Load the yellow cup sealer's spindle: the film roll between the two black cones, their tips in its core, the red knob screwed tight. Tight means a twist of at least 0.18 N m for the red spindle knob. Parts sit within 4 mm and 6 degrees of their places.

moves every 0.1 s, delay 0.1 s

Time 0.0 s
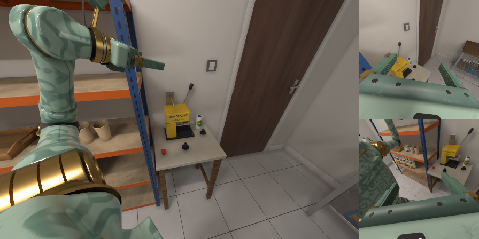C532 R582541277423536552555498583110e615572198 L479512358564528571569518430110e406558327 E546533

hold
R500499500
R500498500502500500500
R499497501504500501500e500502498
R499495503507500502500e500502496 L499499499
R500492504509500503500e500502496
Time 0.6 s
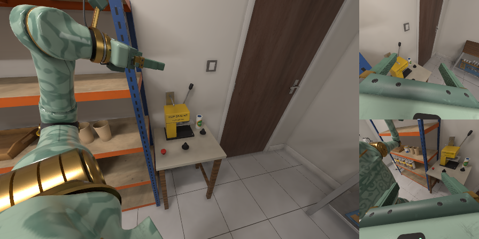C532 R582540277423534553555496583110e615572197 L479512358564528571569518430110e406558327 E546533

R500489504512500504500e499504495
R501487505514501505500e499505494
R502484506517502506500e499505492
R504481507518503507500e499506491
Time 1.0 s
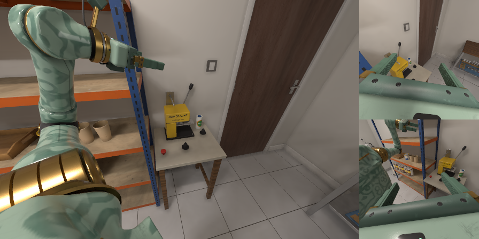C532 R582536279421521558556486582110e614573195 L478512358564528571569518430110e406558327 E546533

R507478507520505509500e499506490
R512475507521508510500e498507489
R517474506521510512500e497508488
R524473506520513513500e497508488
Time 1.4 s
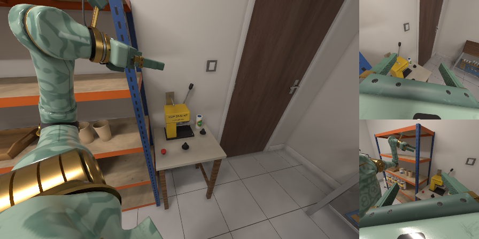C532 R585527282425495565564472571110e614576191 L478512358564528571569518430110e406558327 E546533

R531474506520517515500e497509486
R539477506518520516500e497509485
R547483505514523517500e497508485
R556490505511526519500e496508485
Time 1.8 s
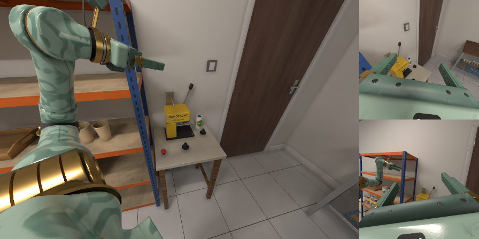C532 R598517284445462574583470547110e613579186 L478512358564528571569518430110e406558327 E546533

R563500504507529519500e496507484
R567512502502530519500e496507484
R569526500496531519500e495507483
R570540498490532519500
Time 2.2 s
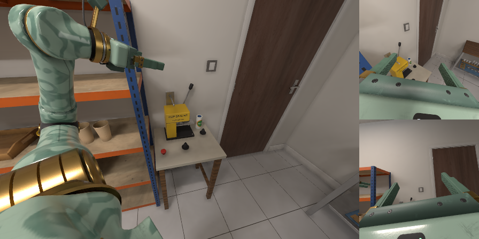C532 R622516286488445583599491508110e612581180 L478512358564528571569518430110e406558327 E546533

R565552494485531519500e495505484
R559563490480529518500e495504484
R551575486474526517500e496503484 L500500500
R542582480471523517500e496502484
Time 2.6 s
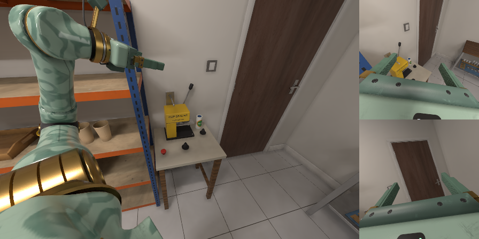C532 R649537284537466586593513465110e610583173 L478512358564528571569518430110e406558327 E546533

R536590471468520520500e496501483
R528590463468517523500e496499483
R521591454469515526500e497497483
R513585448473514528500e497496483
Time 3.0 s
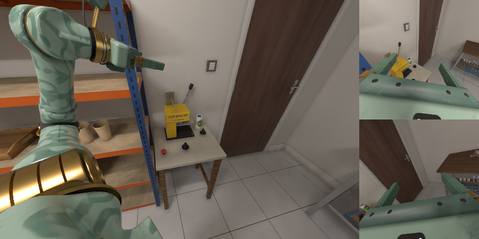C532 R665572273564516576574514435110e608584166 L479512358564528571569518430110e406558327 E546533

R506575444476513528500e497495483
R499564444478511527500e498495485
R493554447481509525500e498495487
R489544452483507523500e498495489
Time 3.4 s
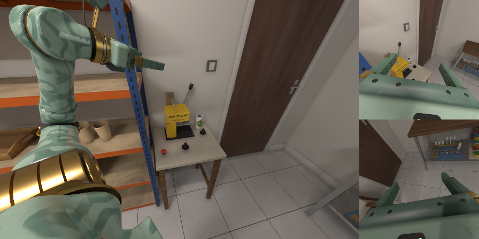C532 R668604251559563550556513418110e606582158 L479512358564528571569518430110e406558327 E546533

R486536456485506521500e499494490
R485528461487504518500e499495492
R486521467488503515500e499496493
R488516472490502513500e500496495
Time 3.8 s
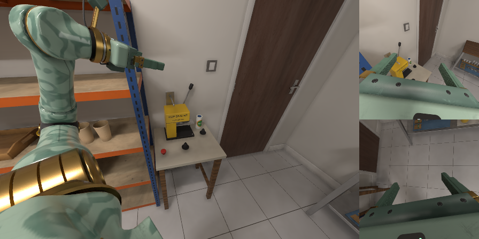C532 R662620233540586530546509412110e605580154 L479512358564528571569518430110e406558327 E546533

R489512478493502510500e500497496
R492507484495501507500e499498497
R494504490497501505500
R497501495
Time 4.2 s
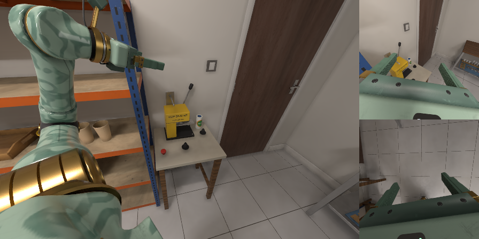C532 R658625223528594519543506410110e605579151 L479512358564528571569518430110e406558327 E546533

R499500498499500501500
hold
hold
hold
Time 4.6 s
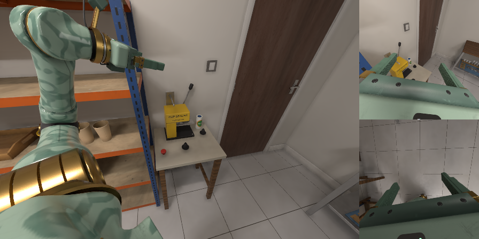C532 R657626222525595517543505410110e605578151 L479513358564528571569518430110e406558327 E546533

R500500500 L508501498499503500500
L517503497497506500460
L526505496496509500460
L530507495495512500464
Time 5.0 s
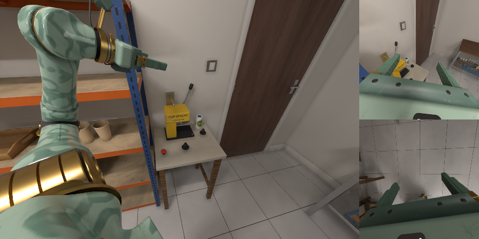C532 R657626222525595517543505410110e605579151 L483513357568530567566516426081e406557328 E546533

L532507494493515500500
L533506493492516500500
L534507492493517500500
L536507492493517499500
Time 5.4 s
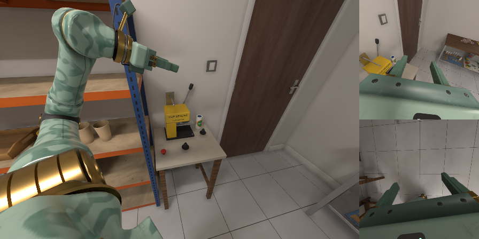C532 R657626222525595517543505410110e605579151 L497516355580536549549509413060e407553329 E546533

L537507492493515499500
L537507493494513499500
L532506494495511500500
L525505495497508500500
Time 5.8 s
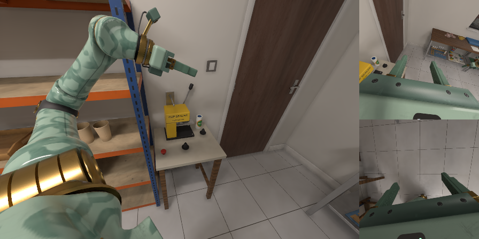C532 R657626222525595517543505410110e605579151 L512520352588539529531500405060e408545331 E546533

L516503497498505499500
L508501498
hold
hold
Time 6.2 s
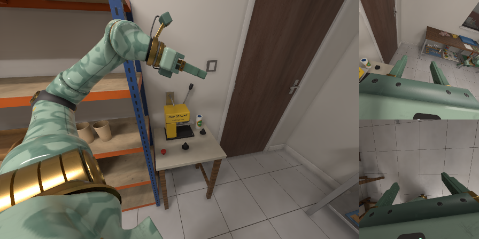C532 R657626222525595517543505410110e605579151 L518521351589539522525497403060e409539331 E546533

L500500499
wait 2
B501499503
B504497509
B507495516
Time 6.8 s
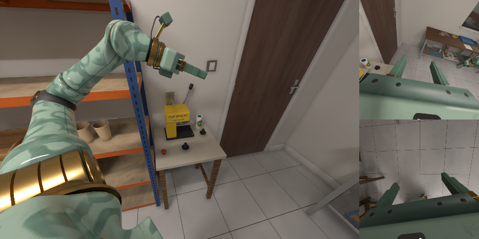C532 R657626222525595517543505410110e605579151 L518521351590539522525497403060e409539331 E546533

B510493522
B512492529
B515490535
B518488542
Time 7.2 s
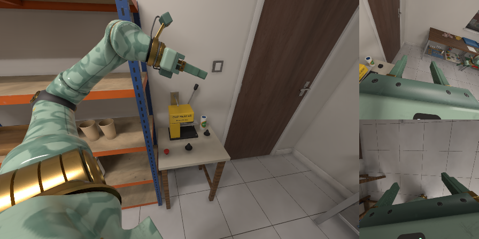C532 R657626222525595517543505410110e605579151 L518521351589539522525497403060e409539331 E546533

B520486547
B522485552
B525484557
B527483562
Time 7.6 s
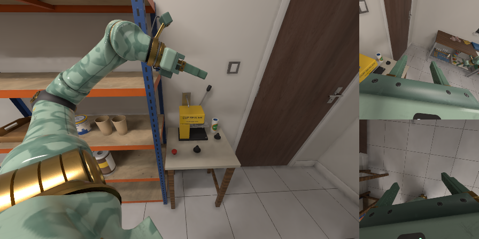C532 R657626222525595517543505410110e605579151 L518521351589539522525497403060e409539331 E546533

B529482567
B531481570
B533479574
B533479576
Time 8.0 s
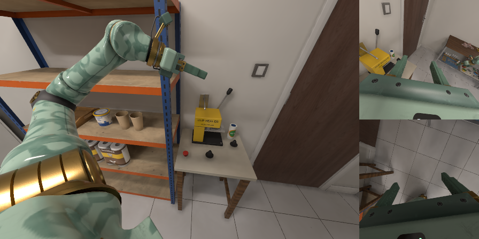C532 R657626222525595517543505410110e605579151 L518521351590539522525497403060e409539331 E546533

B534478578
B536478581
B536478583
B537478583
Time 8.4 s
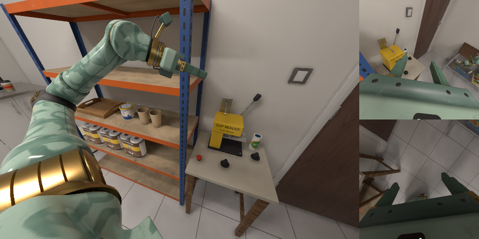C532 R657626222525595517543505410110e605579152 L518521351590539522525497403060e409539331 E546533

B537477584
B536477582
B535478581
B535478581
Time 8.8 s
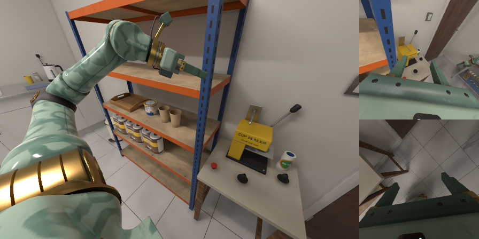C532 R657626222525595517543505410110e605579151 L518521351589539522525497403060e409539331 E546533

B535479578
L500500501 B533479574
B532480572
B530481570
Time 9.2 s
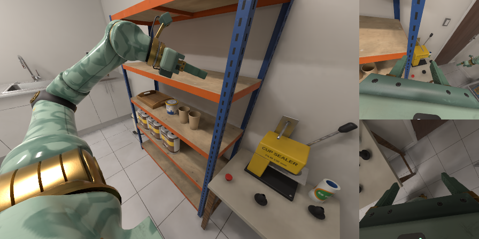C532 R657626222525595517543505410110e605579151 L518521351590539522525497403060e409539331 E546533

B528482565
B526483561
B524484555
B522485550
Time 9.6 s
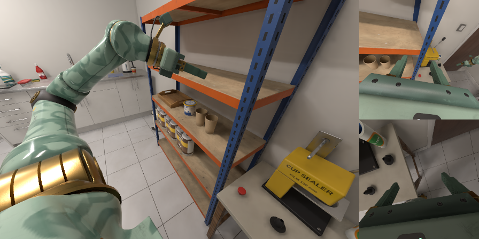C532 R657626222525595517543505410110e605579151 L518521351590539522525497403060e409539331 E546533

B520487545
B517489539
B514491533
B511492527
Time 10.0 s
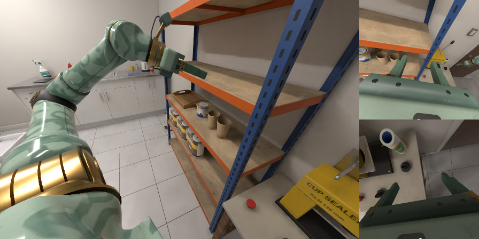C532 R657626222525595517543505410110e605579151 L518521351589539522525497403060e409539331 E546533

B508494520
B505496513
B503498506
hold
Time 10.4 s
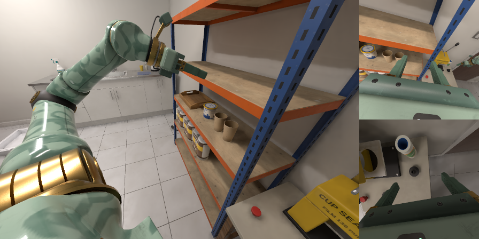C532 R657626222525595517543505410110e605579151 L518521351589539522525497403060e409539331 E546533

hold
hold
hold
E490501
E467503
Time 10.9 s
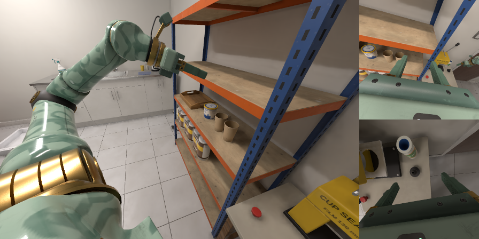C532 R657626222525595517543505410110e605579151 L518521351590539522525497403060e409539331 E546533

E434505
E400508
E372510
E354511
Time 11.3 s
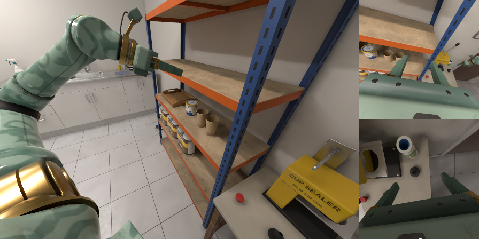C533 R655626255521595522561505421110e619578175 L492520352583539540545497411060e389539310 E534534

E348512
E354512
E371510
E400508
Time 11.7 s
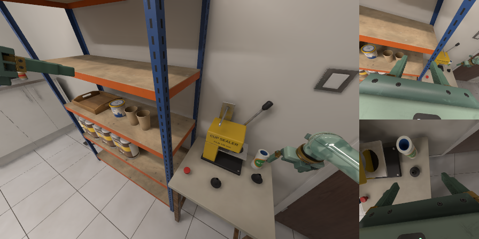C536 R612625339505595530595505470110e628577253 L423519325544539581588497453060e363538231 E499536

E437505
hold
hold
hold
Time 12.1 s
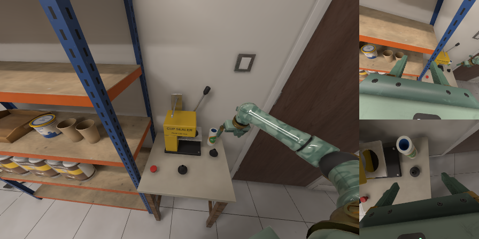C538 R568624370494595530600505504110e612577294 L395519293515539591599497485060e370537184 E479538

hold
hold
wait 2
R500504500e503497502 L500504500e500504501
R500513500e506497504 L500513501e499514503
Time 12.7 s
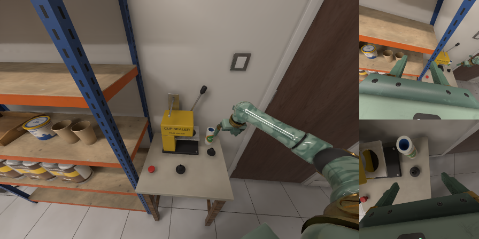C538 R566624371494595530600505506110e611576296 L394519291513539591599497487060e371537182 E478538

R501521500e507502505 L499521501e498524505
R500524500e506506505 L499525501e497531507
R500521500e505507505 L500522500500500500500e497531508
R501515500e505506505 L501515498e497527509
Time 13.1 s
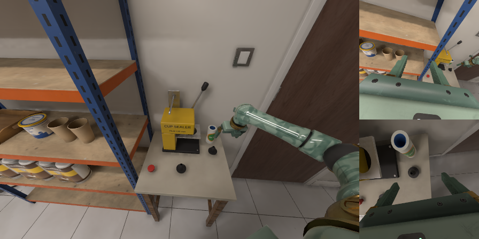C538 R567626368494595530600505506110e615570295 L395521289513539591599497487060e371539181 E478538

R501507499e505503503 L501507498e498517507
Re503499502 Le499506503
R500498500 L501499498
hold
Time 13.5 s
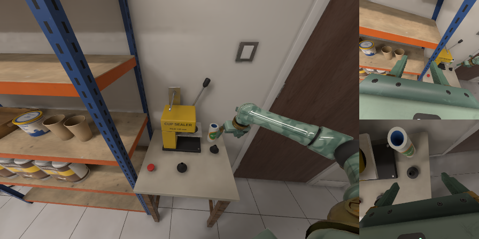C538 R568623366494595530600505506110e618566294 L396518287513539591599497487060e371541182 E478538

hold
R493508498
R485515496501499499460 L500500500
R479524496502497497460
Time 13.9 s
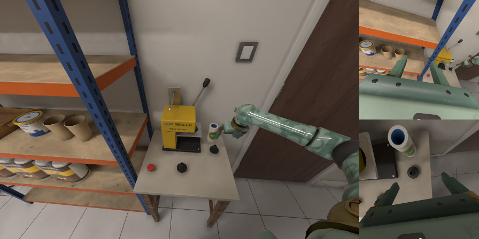C538 R566625366493595530600505506109e617567295 L396518287513539591599497487060e370542183 E478538

R477530498502496496462
R481531500502497497500
R488526502502498498500
R495517502
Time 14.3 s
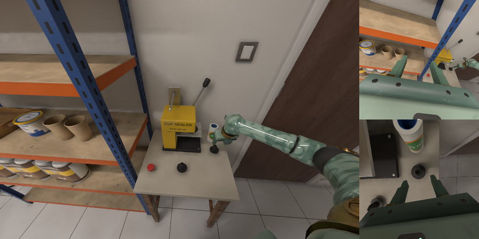C538 R558637366496595532599500510057e611576297 L396518287513539591599497487060e371541182 E478538

R498509502
hold
hold
hold
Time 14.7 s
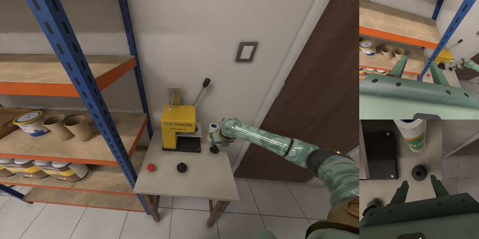C538 R557641366497594533599500511057e609579297 L396518287513539591599497487060e370541182 E478538

hold
R500506502
R500513505
R499520506
R499523508
R499523508
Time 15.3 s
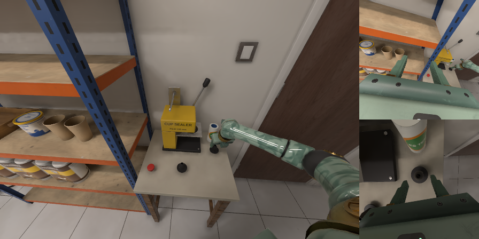C538 R556645368497594533599500511057e606581297 L396518287513539591599497487060e370541182 E478538

R499521507
R500516505
R500510503
R500505502
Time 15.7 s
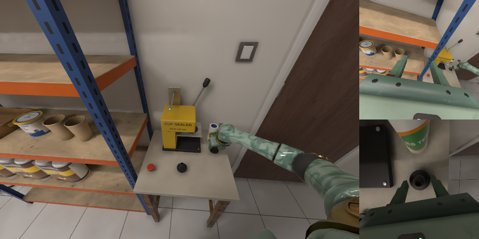C538 R556654371496594533599500511057e602585298 L396518287513539591599497487060e371541182 E478538

hold
hold
R501499499500500500460
R501499499500500500460
